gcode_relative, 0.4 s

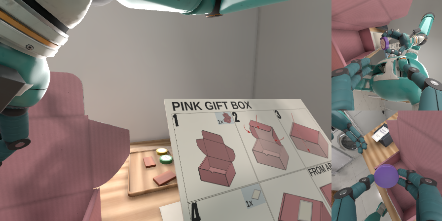R 386 42 206, 41 52 -75, 56 -79 -25, 48, tips 0 -35 145, 12 31 146, -12 30 146. L 415 183 233, -44 -87 -23, -32 -8 94, 73, tips 0 46 145, 12 -44 147, -12 -44 147. Base. Head -43 5. Camera 175 -63 265, 73 -68 -10, -68 -73 0

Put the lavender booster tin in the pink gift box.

T1 G91 G1 X3.8 Y4.5 Z18.1 A3.1 B-9.9 C12.2 S33.4
T2 G91 G1 X-1.5 Y-26.8 Z-4.7 A-12.3 B11.0 C1.4 S73.3
